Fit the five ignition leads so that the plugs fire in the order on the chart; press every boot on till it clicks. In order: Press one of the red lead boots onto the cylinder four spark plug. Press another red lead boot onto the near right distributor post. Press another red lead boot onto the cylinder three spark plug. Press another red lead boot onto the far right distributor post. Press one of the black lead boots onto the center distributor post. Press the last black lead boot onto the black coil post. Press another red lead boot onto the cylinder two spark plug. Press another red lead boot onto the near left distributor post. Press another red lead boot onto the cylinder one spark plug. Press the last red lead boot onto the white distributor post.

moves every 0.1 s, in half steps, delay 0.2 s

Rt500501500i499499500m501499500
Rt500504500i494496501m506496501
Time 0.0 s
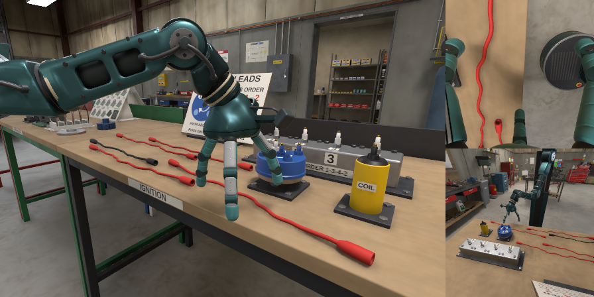C516 R506544346508600497408506462148t500416653i573542653m427542653e422501324

Rt500523506i480488506m520488506
Rt500524506i480488505m520488505
Rt500522504i480488503m520488503
Rt500512501i479488501m521488501
Rt500508500i480488500m520488500
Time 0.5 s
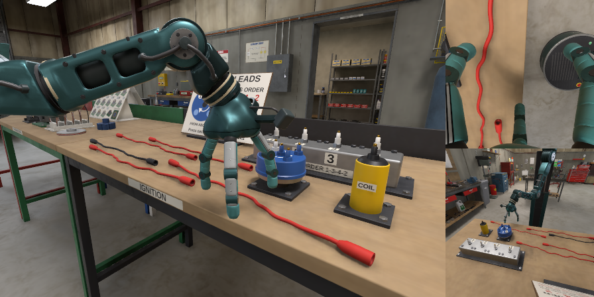C516 R506544346508600497408506462117t500434657i558533657m442533657e422501324

Rt500508499i480489498m520489498
Rt500509498i482489497m518489497
Rt500510497i483490497m517490497
Rt500511496i486492498m514492498
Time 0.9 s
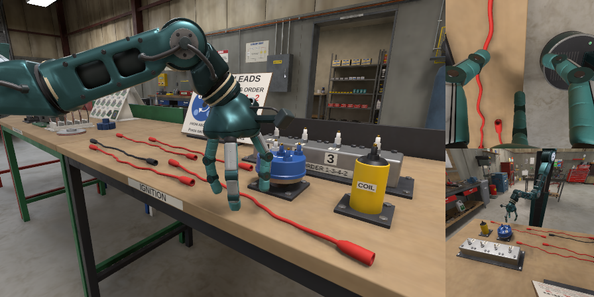C516 R506544346508600497408506462071t500448658i534520658m466520658e422501324

Rt500509496i487492497m513492497
hold
hold
R495498496497496499500i497498499m503498499
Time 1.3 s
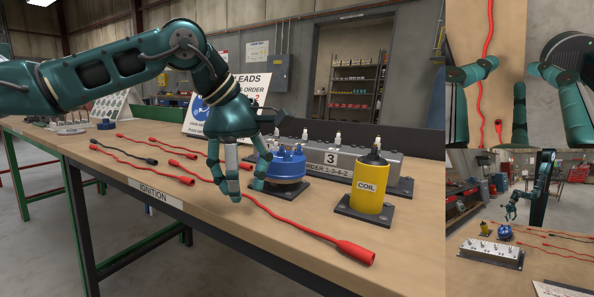C516 R506544346508600497408506462031t500462653i515508654m485508654e422501324

R488492494495492496500
R470502482487478492500
R449518469475462485500
R430530459469452480500
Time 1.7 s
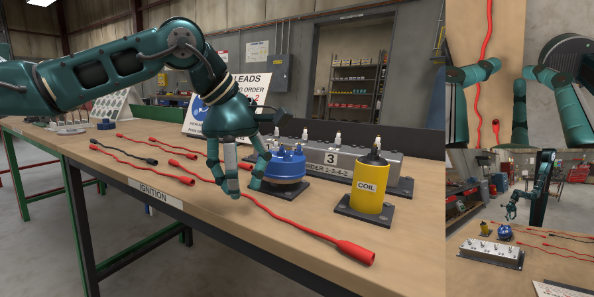C516 R505544346509599495409506459024t500463652i511506652m489506652e421502324

R421528453465446478500
R417522451462444477500
R416516449461442479500
R417514451459446480500
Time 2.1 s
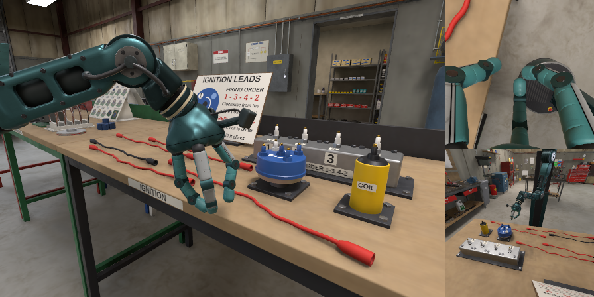C516 R493548338525595481427506432024t500463652i510506652m490506652e403507319

R422510454460450481500
R441516468471464486500
R467524484484480491500
R488524494
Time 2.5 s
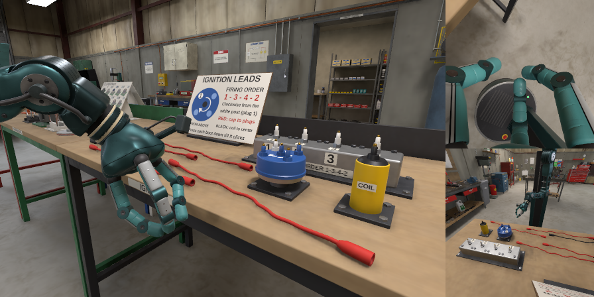C516 R476551327548582470458492410024t500463652i510506652m490506652e377506312

R499514498
R502506499498500501500
hold
hold
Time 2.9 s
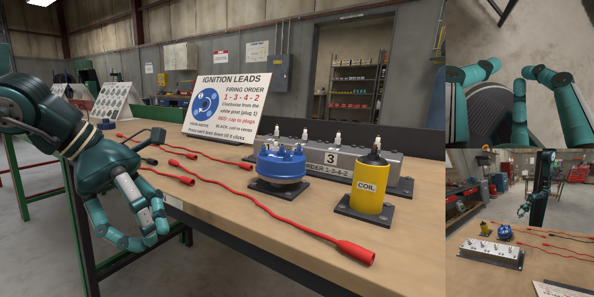C516 R472555325554578469466487407024t500463652i510506652m490506652e371505311

hold
R500492500
R500480500e500482500
R500464500e500464500
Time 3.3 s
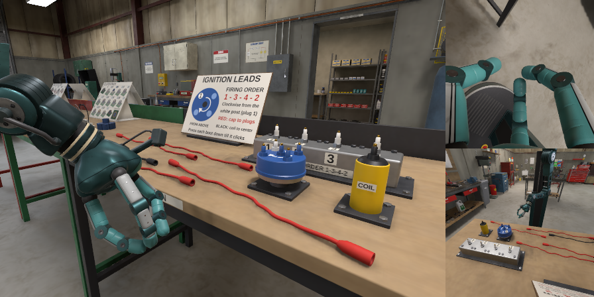C516 R472555325554578468466486407024t500463652i510506652m490506652e371505311

R500456500e500454500
R500460500e500456500
R500472500e500466500
R500486500
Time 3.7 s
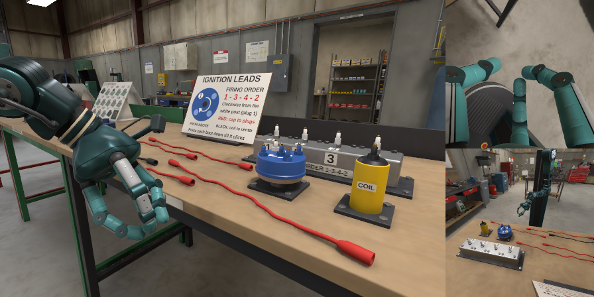C516 R472548325554578468466486407024t500463652i510506652m490506652e371499311

hold
hold
R500500500
hold
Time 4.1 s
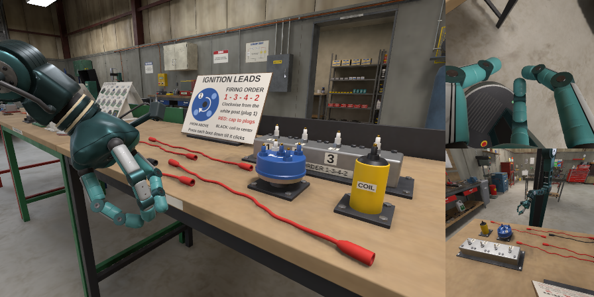C516 R472544325554578469466486407024t500463652i510506652m490506652e371495311

B501500498
B504500489
B509500474
B516499457
B521499443
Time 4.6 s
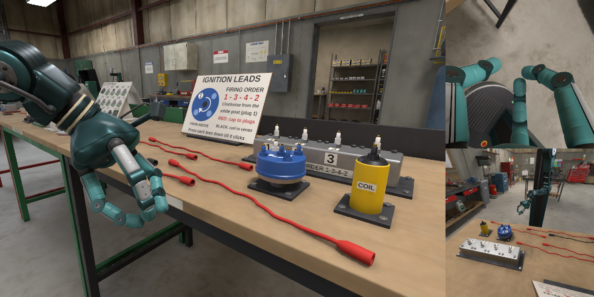C516 R473544324553578468464486408024t500463652i510506652m490506652e372495312

B525499433
R503500501 B527498428
R501500497 B528498425
B526498429
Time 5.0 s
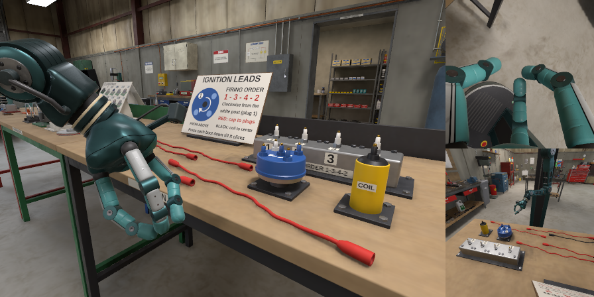C516 R480544317548578460452486414024t500463652i510506652m490506652e378495319

B523499437
B520499447
B515499461
B509500477
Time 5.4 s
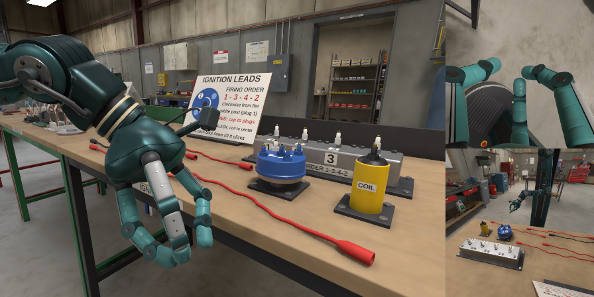C516 R488544304539578452435486425024t500463652i510506652m490506652e389495327

R498498501 B505500492
R498498501 B511500497
B523500496
B537499492
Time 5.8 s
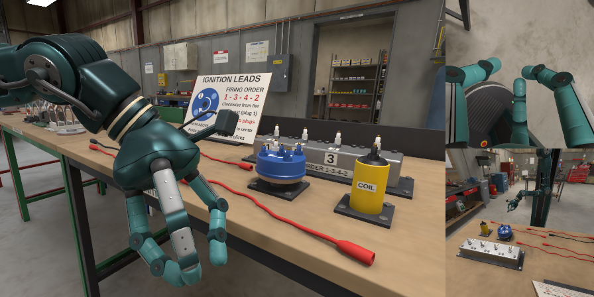C516 R491544300535578449430486430024t500463652i510506652m490506652e394495330

B548499489
B558499488
B564499488
B567499486
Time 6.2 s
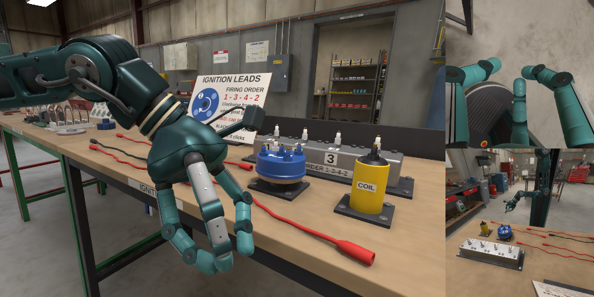C516 R502544304535578448428487432024t500463652i510506652m490506652e405495337

B566499486
B564499486
B558499487
B549499489
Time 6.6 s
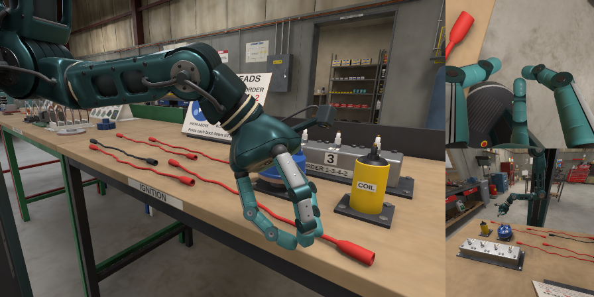C516 R528544315532578446425486435024t500463652i510506652m490506652e435495353

B538500492
B525500496
B512500498
hold
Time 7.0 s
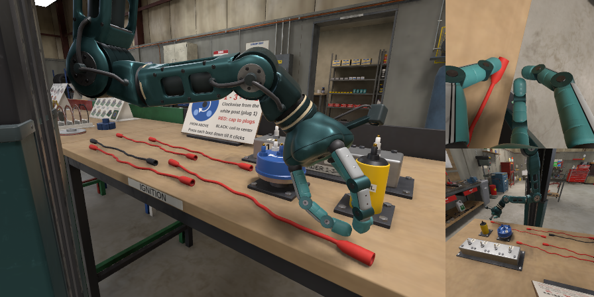C516 R545545321530578445423486437024t500463652i510506652m490506652e451495360

hold
hold
hold
hold
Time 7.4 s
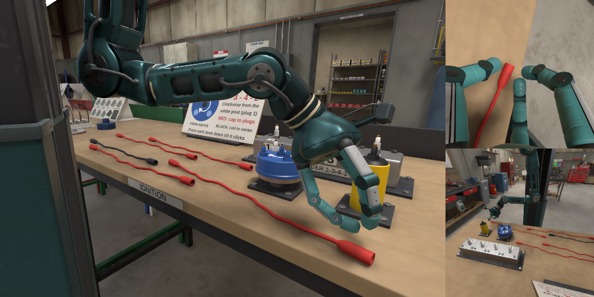C516 R545544321530578445423486438024t500463652i510506652m490506652e451495360

hold
hold
hold
R492516498500498500500
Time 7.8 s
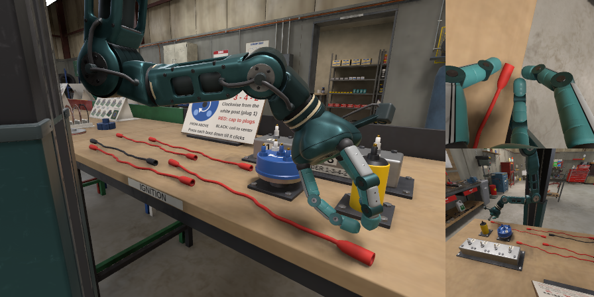C516 R546544321530578445423486438024t500463652i510506652m490506652e451495360

R486532497
R484540499500498500500
R490538500
R494534499
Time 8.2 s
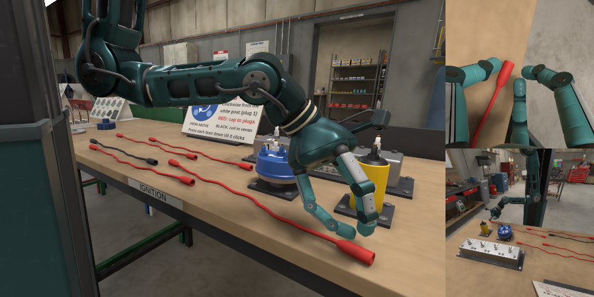C516 R544547320531578446424486437024t500463652i510506652m490506652e450495361

R497528499
R500520500
R503512501
R500508500
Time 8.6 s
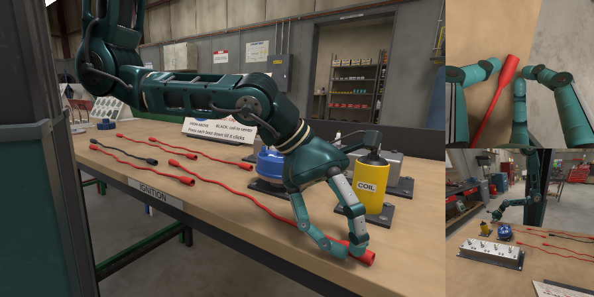C516 R543554320531578446424486437024t500463652i510506652m490506652e450495362

Rt500498501
Rt500497501
Rt500496502m499501501
Rt500501501i498499500m502499500
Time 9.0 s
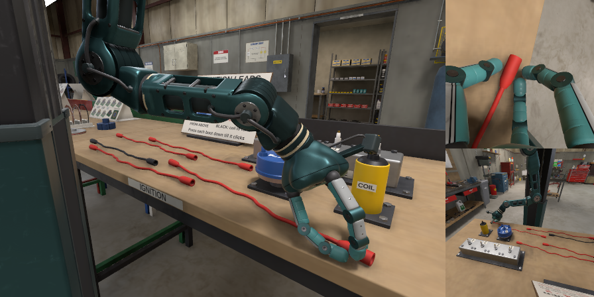C516 R543555320532578446424487437022t500465652i510506652m490506652e450495362

R500504500t500504500i496498500m504498500
R500502500t500505500m505497500
Rt500505500i496497500
Rt500504500i496498500m504498500
Rt500504500
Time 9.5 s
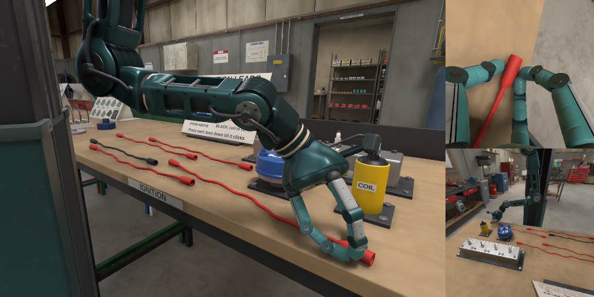C516 R543555321532578446424487437016t500468652i508504653m493504653e450495362

Rt500505500
Rt500505500
Rt500504499i491495495m509495495
Rt500516493i476486483m524486482
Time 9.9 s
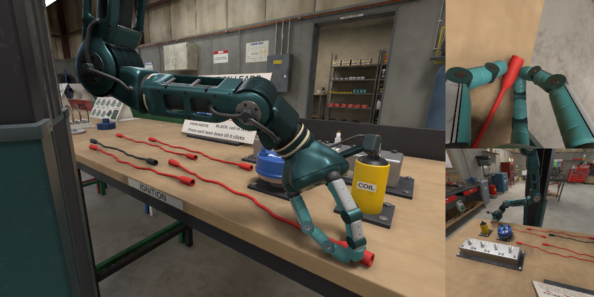C516 R543555321531578446424487437012t500473652i507504654m493504654e450495361

Rt500527486i465480468m535480467
Rt500528485i467481468m535480467
Rt500525488i470483472m532481471
R500498500t500521490i473485477m529483476
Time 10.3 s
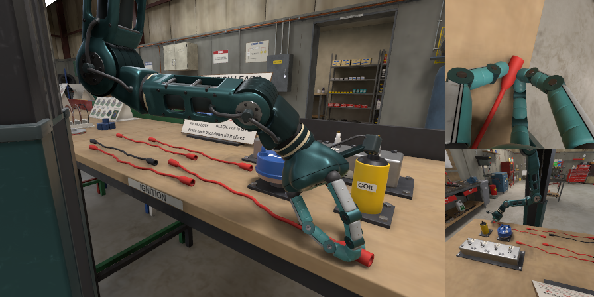C516 R543555320531578446424486437006t500475652i503502652m496503653e450495361

R500484500500498500500
R501466502501496502500
R503448518505490507500
R503440537511480512500m531482474
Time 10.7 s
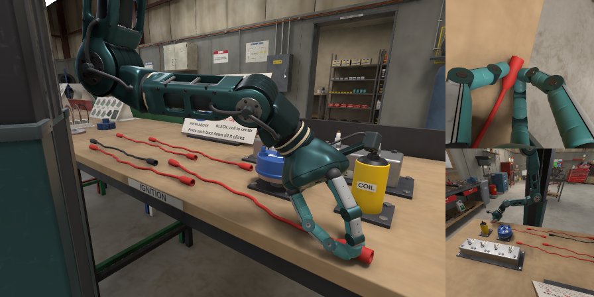C516 R543553321531578446424486436007t500475651i504502652m494503654e450495362

R499444559515466519500
R497454573520456522500t500522489i470482472m534480469
R494460582523450523500t500525487i467481468m537479465
R494460582526450523500t500528485i464479463m539477460
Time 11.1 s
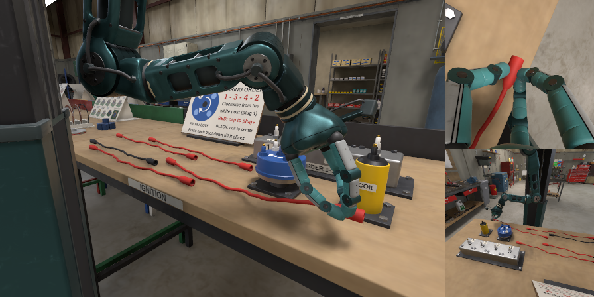C516 R543541332532587461442486420007t500476651i504502652m494504654e452495361

R497456580533456523500
R505452574539466524500
R519454560545488527500
R538462547548510530500
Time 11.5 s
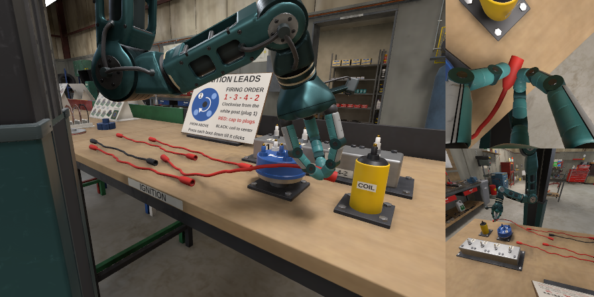C516 R542534347527595486468495405006t500477650i504502652m494503654e458496358

R551470542547524533500
R558476545544528535500t500524488i467481468m537479465
R561480550542528536500t500527485i464479463m539477460
R566482556539526539500
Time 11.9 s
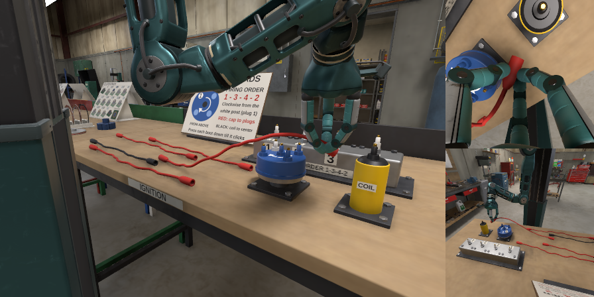C516 R550526359504598520457520412006t500477650i504502652m494504654e481497351

R570482559536528541500
R575480560533530540500t500527486
R580476556530532540500
R585474553527534542500
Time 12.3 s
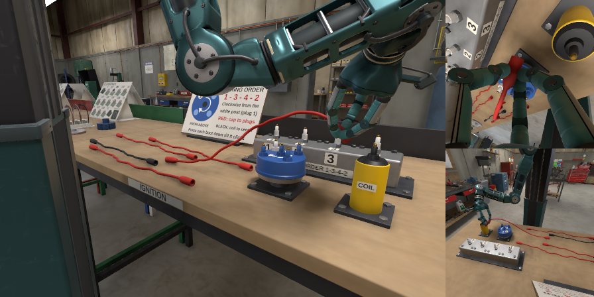C516 R564522372484588545434525429006t500477650i504502652m494504654e499492348

R590472552525534543500
R590476549524536542500
R581488543518534536500
R567502534513528530500
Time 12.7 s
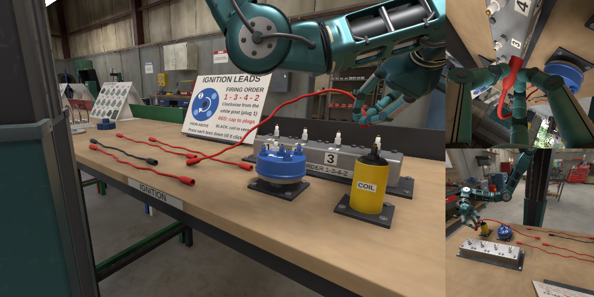C516 R582516383472570565414512450006t500477650i504502652m494504654e518484347

R543516519508518519500
R520522508503510508500
R504518502
Rt500525488i466481467m537479464
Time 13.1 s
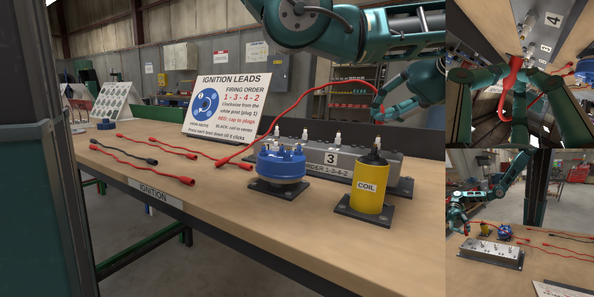C516 R591517388471561574407501462006t500477650i504502652m494504654e526478347

R500502500500502500500t500519492i472484476m531482473
R500500500t500518492i473484477m531482474
hold
hold
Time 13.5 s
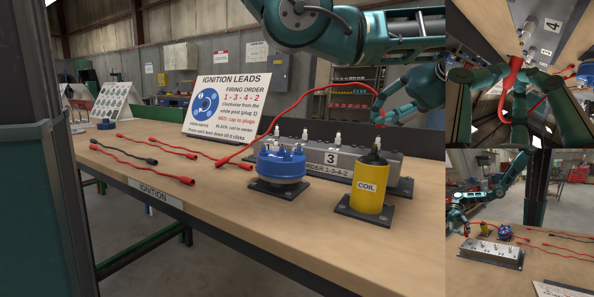C516 R592519388472561574407501464007t500476651i504502652m494504654e526477347

hold
hold
hold
R504504502507504510500
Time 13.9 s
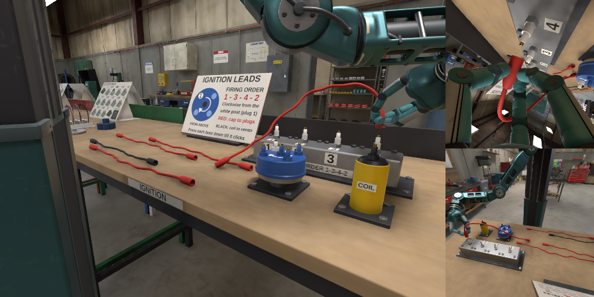C516 R591519388472561574407501464007t500476651i504502652m494504654e526478347

R509510503510508518500
R508512502509508516500
R503512501
R500514500
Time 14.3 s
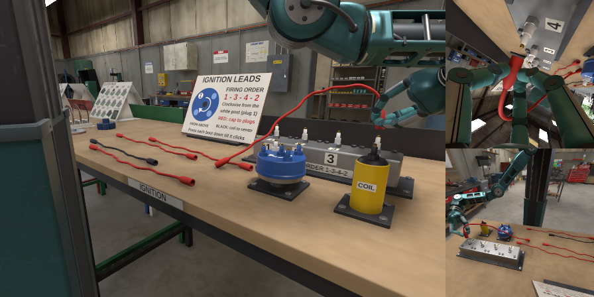C516 R593520389470555578406496467007t500476651i504502652m494504654e528476347

R500516500
R500518500
R500520500
R500522500
